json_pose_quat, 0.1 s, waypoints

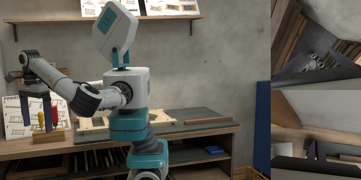R 526 -611 39, 10 -27 -96, -94 -35 0, 7. L 330 419 306, 0 0 -100, 88 -47 0, 128. Base. Camera -179 1347 620, 13 -97 -19, -99 -13 -4
{"right": {"position": [0.526, -0.611, 0.039], "rotation": [0.085, 0.813, -0.564, 0.119], "gripper": 0.007}, "left": {"position": [0.330, 0.419, 0.306], "rotation": [0.001, 0.858, 0.513, 0.001], "gripper": 0.128}, "base": [0.000, 0.000, 0.000]}

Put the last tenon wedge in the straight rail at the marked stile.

{"right": {"position": [0.525, -0.608, 0.044], "rotation": [0.081, 0.811, -0.567, 0.117], "gripper": 0.000}, "left": {"position": [0.329, 0.421, 0.306], "rotation": [0.003, 0.862, 0.508, 0.001]}}
